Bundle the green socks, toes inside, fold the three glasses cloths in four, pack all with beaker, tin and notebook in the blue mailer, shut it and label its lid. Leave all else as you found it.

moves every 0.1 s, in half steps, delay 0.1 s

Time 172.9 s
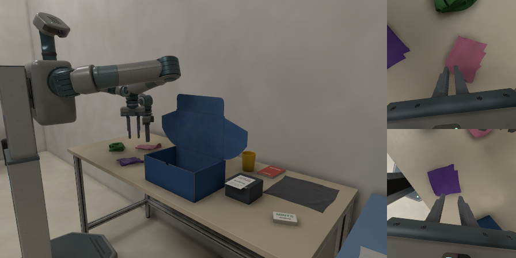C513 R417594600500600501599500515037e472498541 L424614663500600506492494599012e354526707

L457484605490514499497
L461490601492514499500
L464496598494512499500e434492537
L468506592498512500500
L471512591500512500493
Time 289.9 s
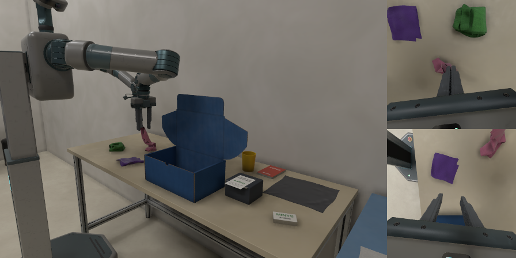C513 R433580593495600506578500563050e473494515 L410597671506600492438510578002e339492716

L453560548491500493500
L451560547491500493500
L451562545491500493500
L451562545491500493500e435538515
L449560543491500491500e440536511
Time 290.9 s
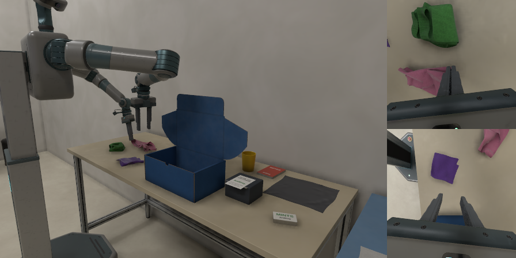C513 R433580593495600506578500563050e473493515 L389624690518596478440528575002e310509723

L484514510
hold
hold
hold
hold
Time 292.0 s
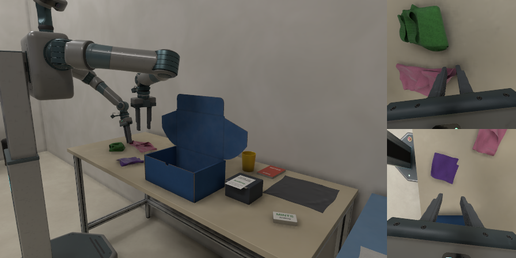C513 R433580593495600506578500563050e473493515 L386628693519595476441531574026e307511723

hold
hold
hold
R494506511 L500494498502506500500
R488516525500500498497 L498490498504512499503
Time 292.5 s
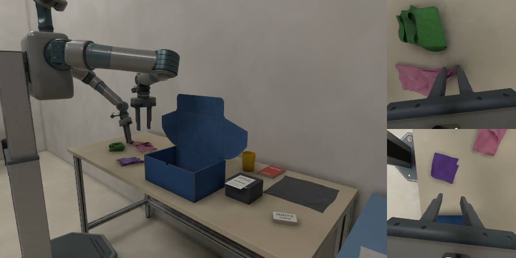C513 R432580593495600506578500563050e473494516 L385628693519595476441530575026e307511723

R481530548498502498500 L498484498508522499500
R474540565499502496500 L498480498512528498500e518480503
R468546578 L500474500514534498500e520474503
R468550584501502496496 L498474500514536498504e520474503
R468550582501502496500 L498472498514536498500
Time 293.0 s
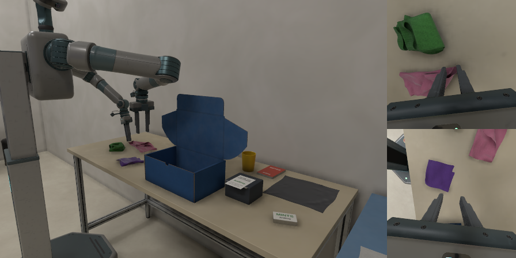C513 R427589608498600505579499562043e472501535 L385624693516597481459524588033e309506724

R468550580501502496500e479538602 L497474495514536498500
R471546575501502496500e477534592 L498476498514536498500
R476544569501502496496e476532579 L498480498514536498503
R479540560e476530567 L498486498514536500500
R483536550503502496500 L499490496512536500500
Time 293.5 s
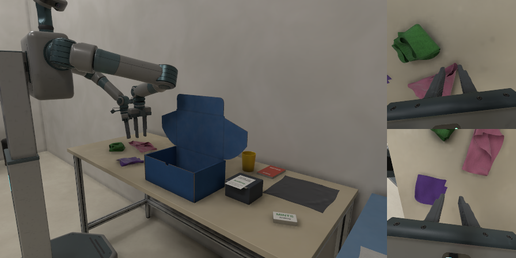C513 R421600625500600504580497560039e467509555 L385619693513598488486514598036e312501724

R486532542 L501494496510538499500
R489530535500502498500 L499496496510538499500
R489526531 L499500494510538501500
R492524527500500498500 L499500494508538501500
R492522525500500498500 L501502494508538501500
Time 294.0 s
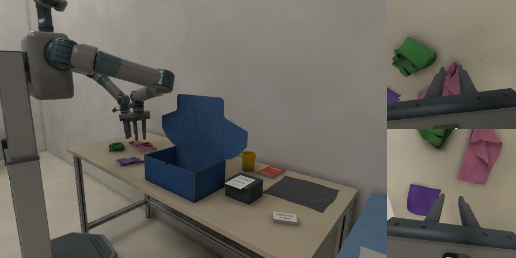C513 R419607633502600504580496560039e463514563 L385619693509599492515507599036e316500724

R493522523 L501502496508538501500
R495520521500502498500 L501502494508538501500
R495520520 L501502494508538501500e515512494
R495520520 L501502494510538501500
R493520517500500498497 L501502494510538501500
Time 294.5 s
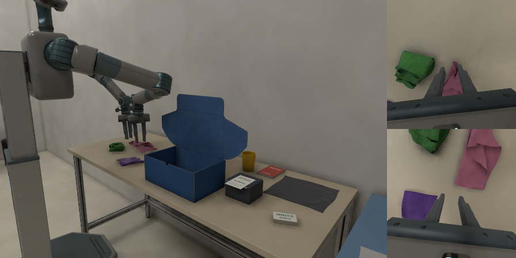C513 R418612639503600504581495559039e460517569 L385620692507600496544501590036e319500723

R493518517 L501502494508538501500
R493518517500500498500 L501502494508538501500
R495518518 L501504494508538501500
R495518518500502498500 L503502494508538501500e515508494
R495518518 L503502496508536501500
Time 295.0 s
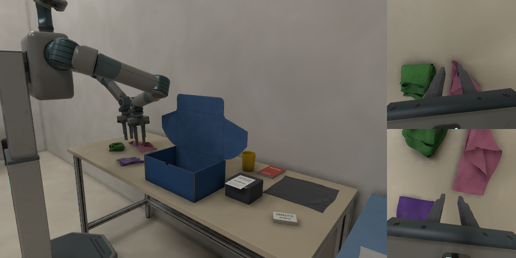C513 R416617643504600503581495559036e457520573 L386621691505600500568497573036e323500722

R496516516 L501502496508532501500
R496514514500500498500 L501502496506526501500
R497510510 L501500496504518501500
L501498496502510500500
hold
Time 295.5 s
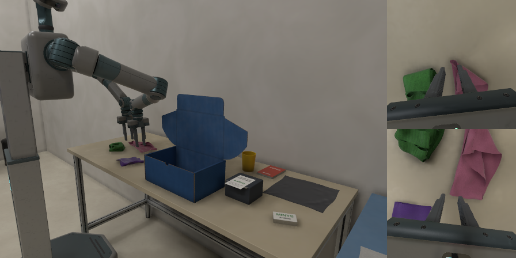C513 R416620646505600503581494558036e454522576 L386622691505600503581494559036e325501721

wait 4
R501498496 L501498496
hold
hold
R500496498
hold
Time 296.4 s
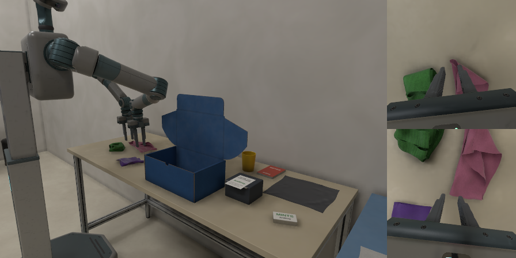C513 R416620646505600503581494558036e454522576 L386622691505600503581494559036e325501721

hold
Re501484510
Re503462523
Re501444536
Re500436538
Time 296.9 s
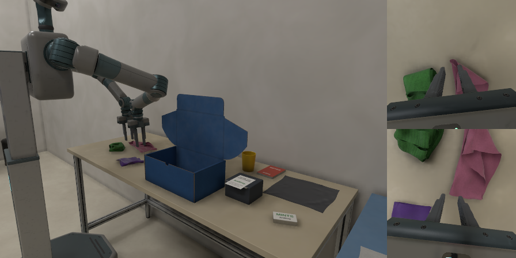C513 R416620646505600503581494558036e455517579 L386622691505600503581494559036e325501721

R498498498e496434542 L498498498
Re492438541
Re491454533
hold
hold
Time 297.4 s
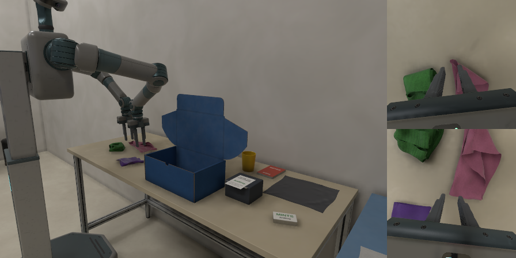C513 R416620646505600503581494558036e454505587 L386622691505600503581494559036e325501721

hold
R500498498500506500500 L506496499502506500500e502506498
R500498498502512500500 L514492500502514500500e509510495
R498496498502522502500 L526488504502524502500e511514494
R499496496502528502500 L535486507501532504500e523502491
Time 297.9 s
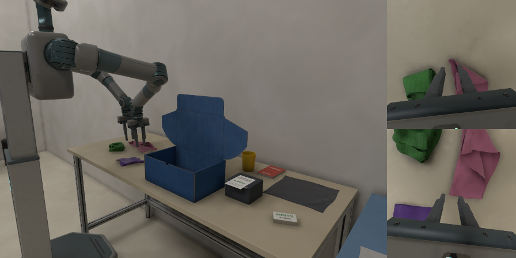C513 R416620646505600504585494553036e454505586 L389621691504600503585494552036e326502721

R498496498502534502500 L541484510501538504500
R498496498502536502500 L545482509501540504500
R498494498503536505500 L546482507501540504500
R498494498503536505500 L545482509501540504500
R498496498504536503500 L544484506501540504500
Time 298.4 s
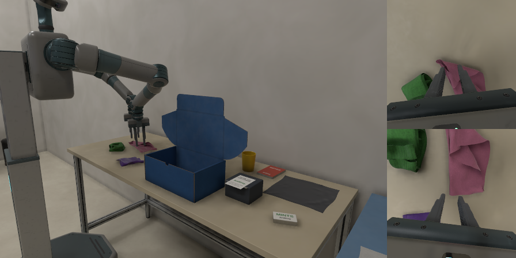C513 R416619646503600504596496528036e455507584 L398618694502600503597498525036e334499718

R498496498502536502500 L542486504501540504500
R498498498502536502500 L539492498501540504500
R498498498502538502500e501508494 L537494495499538504500
R498498498504538503500 L538496491499538504500
R498498498503540505500 L540496490499538504500
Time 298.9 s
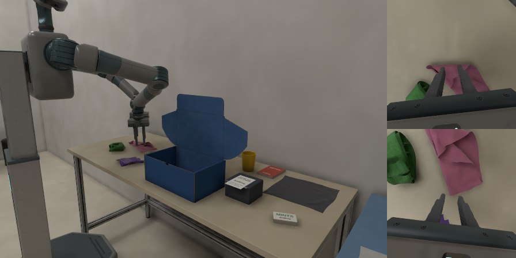C513 R416619646503600505600497499036e455509582 L407616694499600503600501494036e342499714

R500500498501540504500 L540498486500538502500e544504474
R500500498502540502500 L541498484498538502500
R500500498502540502500 L541498482497536504500
R500500498502540502500 L541498480499536504500
R500500498502540502500e501510490 L542498474499536504500
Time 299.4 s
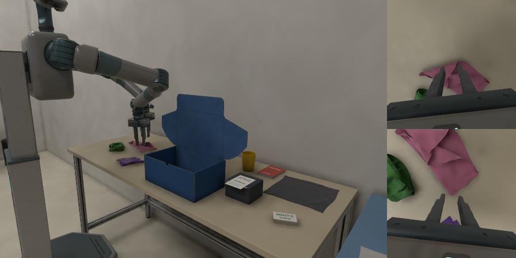C513 R416619646502600505595500468036e456513579 L417616691497600502594504465036e351500708

R500500500504540503500 L543498470499538504500
R500502500504540503500 L541496466497538504500
R500502500502540502500 L542498464499538504500
R500502500501540504500 L541498457498538502500
R500502500501540504500 L540500449498538502500
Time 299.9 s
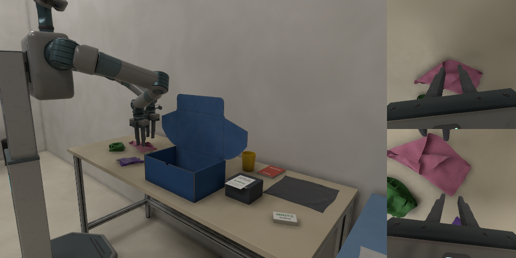C513 R416620647502600506580503440036e456516577 L427616683494600502579506439036e361503700

R502508498501540504500 L540510435498538502500e548518448
R504510501502540502500 L540518421500538502500
R504512501502538502500e497516495 L539526411500538502500
R504512501502534502500 L535528412500534500500
R502510502502526502500 L527524427498528500500
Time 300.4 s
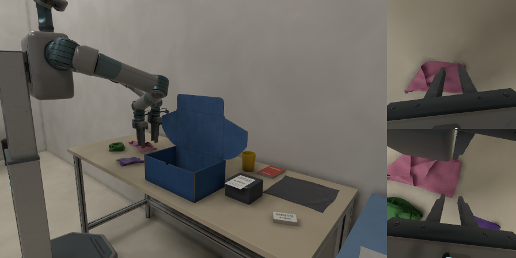C513 R417622647501600507559505419036e455520575 L436621667493600503558506419036e371508688

R500506502502520502500 L517516450498520500500
L508508473
hold
hold
hold
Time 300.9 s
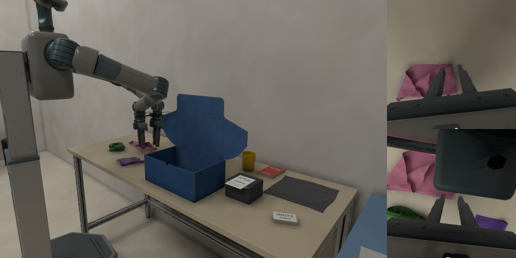C513 R417623647500600508551506414036e455522574 L438623660493600502551505414036e374511683

hold
hold
hold
R496498499
L498498502
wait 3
R498506500 L496504497
R498514500 L494512497
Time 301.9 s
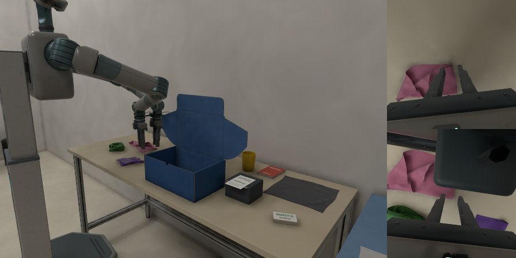C513 R417623648500600508552506415036e455522575 L438623660493600502551505414036e374511683

R498526500500502498500 L492524497502500500500
R498532500 L492530497
R498528500 L495530495e505522480
R496520497 L495522495
R498510498
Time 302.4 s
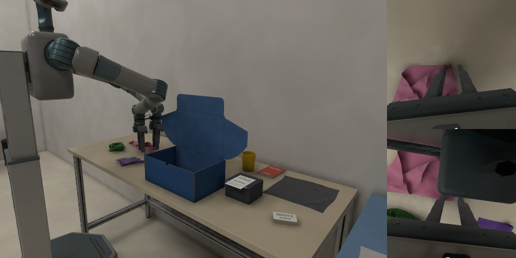C513 R417629648501600508551506414036e453526575 L437629660493600503551506414036e375515681

hold
hold
hold
R498500500 L498500500
R498502500 L498502500
R498504500 L498504500
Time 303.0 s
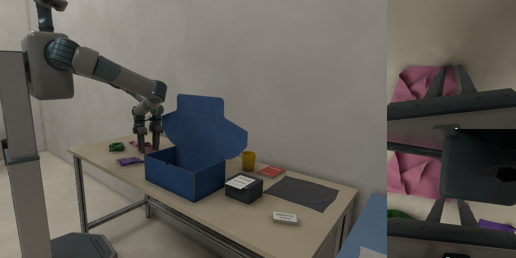C513 R417630648501600508551506414036e453527575 L437630660493600503551506414036e375515680

L496504499
R498504500 L496504499
hold
R498504500500500500496 L496504499500500502497
R496504501502500500500 L496504501
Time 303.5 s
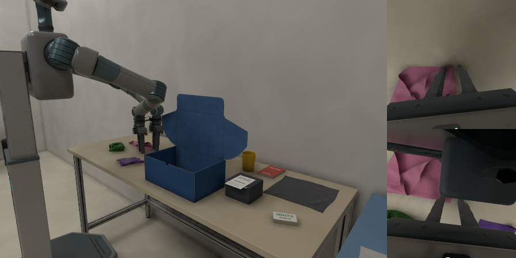C513 R417631648501600507551506414036e452527575 L437631660493600503551506414035e375516680

R495502505504500501495 L495504503502500502496
R493502507 L493504505
R493502509504500503496 L493502507502500500497
R493502509 L493502507502500502500
R493502507504500503496 L491502509504500503496
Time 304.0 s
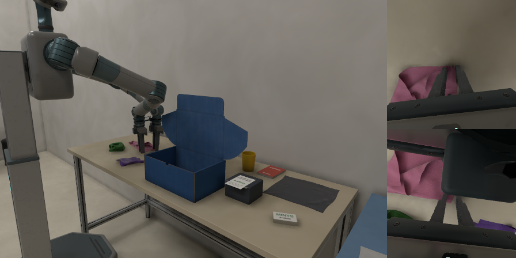C513 R417631648501600508551506414026e452527575 L437631660493600503551506414027e375516680

R493502509 L491502509
R493502507504500501496 L491502509504500503494
R493500509 L491504509
R493502509504500501493 L493502509504500503496
R493502509504500503500 L492502511
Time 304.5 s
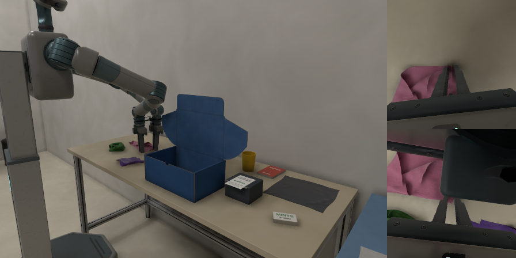C513 R416631649501600509551508414013e452527575 L437631661492600504551508414014e375516680

R493500505504500503497 L492504511504500503496
R493502507
R495502505502500500497 L493502509504500501497
R495502505502500500500 L490502511
R495502503502500500500 L493502509502500502495
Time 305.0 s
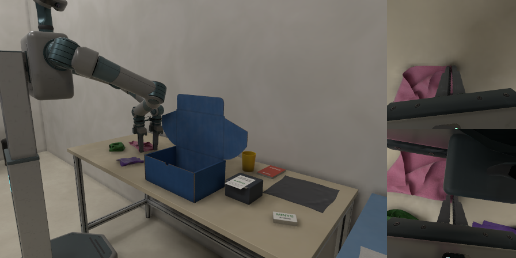C513 R415631650500599511551510415007e452528575 L436631662491599506550509414006e375516680

L493502507
R498504500
R498504498 L496504501502500500500
hold
hold
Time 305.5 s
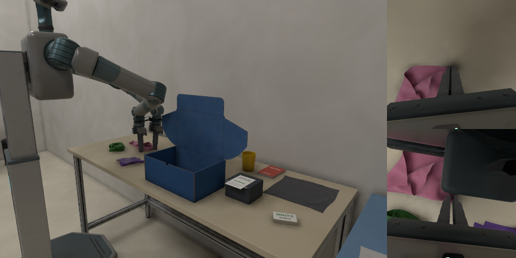C513 R415631651499599512551511415007e452528575 L436631662491599506550510414003e375516680

hold
L496502501
hold
L496504501
hold
hold
L496502501
hold
L496504501
hold
hold
hold
L496502501
hold
L496504501
hold
hold
hold
hold
L496502501
hold
L496504501
hold
hold
hold
hold
L496502501
hold
L496504501
hold
hold
hold
hold
R498506498
R498504498 L496502501
hold
L496504501
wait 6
L496502501
hold
L496504501
hold
hold
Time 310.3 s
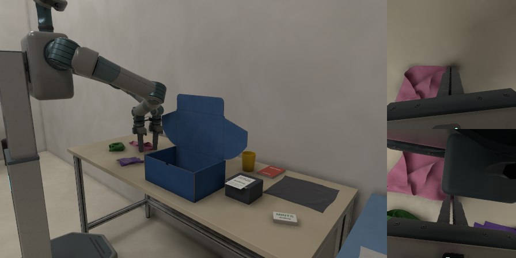C513 R415631651499599512551511415007e452528575 L436631662491599506550510414003e375516680

hold
hold
R498500498
hold
R498502498
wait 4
R500498498496500499503 L496502501498498502500
R500492498494500501522 L496500501495498503500
R500488498488500500500 L496498501493498507500
R498484498486500500507 L493496503493498507500
R494490501486500500500 L493496503495498505500
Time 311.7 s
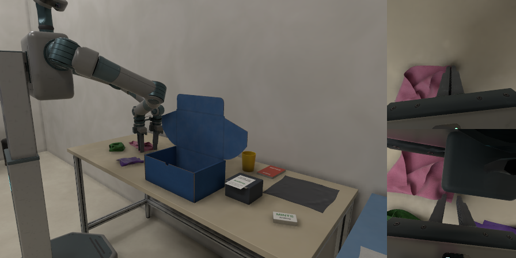C513 R415630651499600507551507414036e451527578 L436631663488599503551509414003e374517680

R494500501490500501500 L491496505
R495506503
R498508500
R500506500 L498498500
L498498500
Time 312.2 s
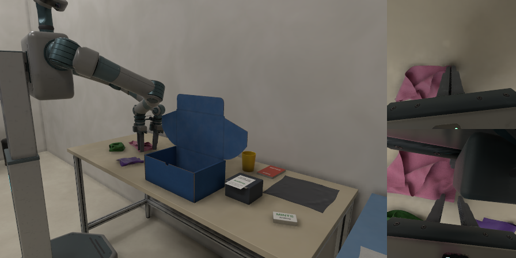C513 R415630651498600502551502414036e449527580 L435630664486599501551508415003e374517680

hold
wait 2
R498502498
R498504498
R498506498
R498506500
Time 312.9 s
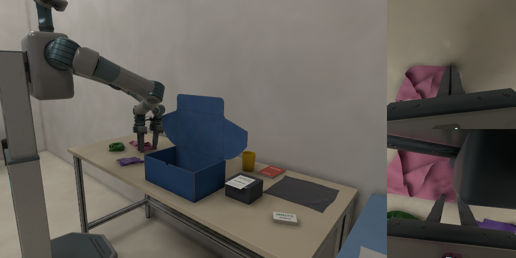C513 R415631651498600502551502414036e449527580 L435630664486599501551508415003e374517680

R498508498
R498508498500500498497
R498506500
R496506499498500500496
R496504499
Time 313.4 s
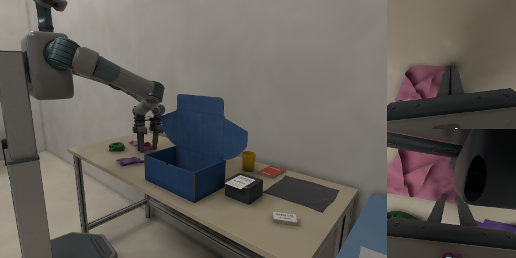C513 R414631652499600503551503414029e449528580 L435630664486599501551508415003e374517680

R496506499500500500497
R496506501
R496504501500500500495
hold
R496504501500500500497
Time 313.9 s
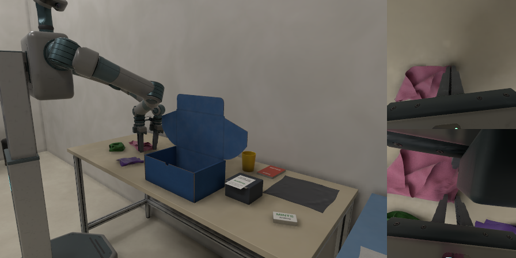C513 R414631652499600503551503414021e448528581 L435630663486599501551508415003e374517680

R495506503
R494506501500500500496
R494504501
R494504501500500502496
R493506503
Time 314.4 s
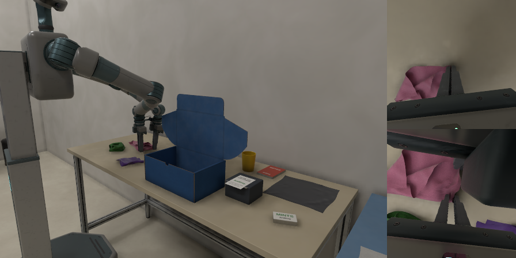C513 R414631653499600503551504414010e448528581 L435630664486599501551508415003e374517680

R494506501500500502497
R493504503
R494504501500500500495
hold
R496506499
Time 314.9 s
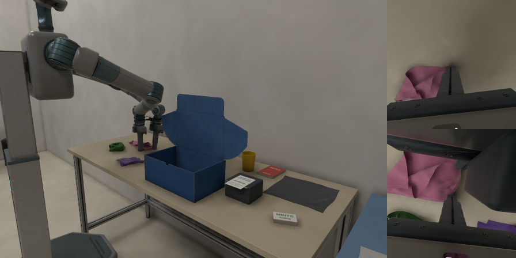C513 R413631654498600503551504414002e448528582 L434630664486599501551508415003e374517680

hold
R496504499
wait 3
R494488499502500498500 L498482502498502498500
R494468499503502494500 L495464507497504493500
R494438501505504493500 L492440515495504491500
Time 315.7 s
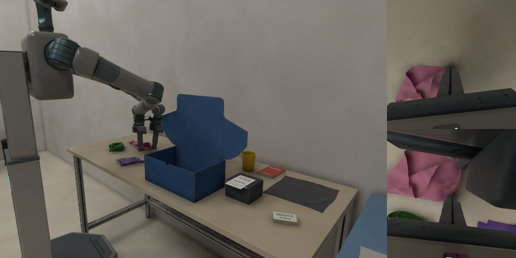C513 R413629654499600505551504414002e448527581 L434628664487599501551507414003e373515683

R489414505503504490500 L487422518495504489500e471440560
R484404512501500492500 L480408527495500491500e467432564
R479402521499496496500 L473404534497496495500e463430561
R471406532496492497500 L468404542496492497500e457434560
R466406540496490497500 L465404545496492499500
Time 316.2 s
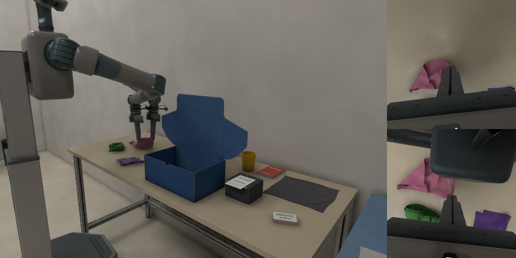C513 R410609658505600506552503414002e451516586 L430609670493600498551502414003e365500697

R463408543496490497500e480444554 L463406547496490499500
R461410543496492499500e476446553 L463406549496490499500
R461410543498492500500e477448547 L461408549498492500500
R464412541498492500500e475450545 L460408551500492500500
R463412543500492500500e474452543 L460410551500492500500
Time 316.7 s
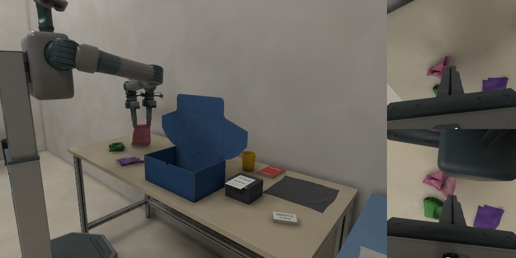C513 R402589668506600504557500418002e446504597 L422589682495600496557500418003e352486709

R463414545500492502500e472450542 L462412551500490500500
R465418543500492502500e470456540 L463416549500492500500
R468426540500492500500 L465422545500492500500
R473440531500494500500 L473438536
R483456520 L480456525502496502500
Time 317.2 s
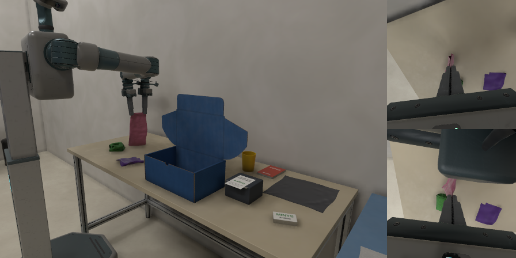C513 R395572678506600504562500422002e440494605 L414572693495600495562499421003e340475716

R491476509 L488474512
R498490502 L497486504
hold
hold
hold
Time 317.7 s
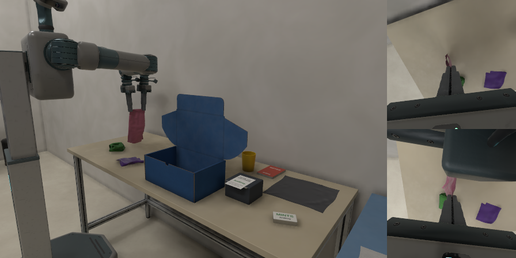C513 R394569679505600504563500422002e438492607 L413569694494600495563500422003e338474717

R499500496
hold
hold
hold
hold
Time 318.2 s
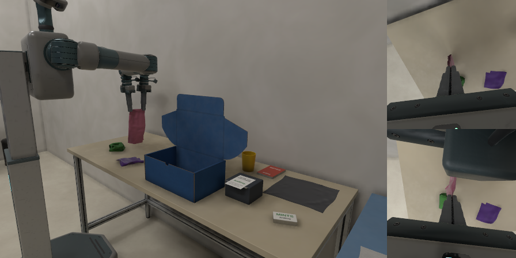C513 R394569679505600504563500422002e438492607 L413569694494600495563500422003e338474717

hold
hold
hold
hold
hold
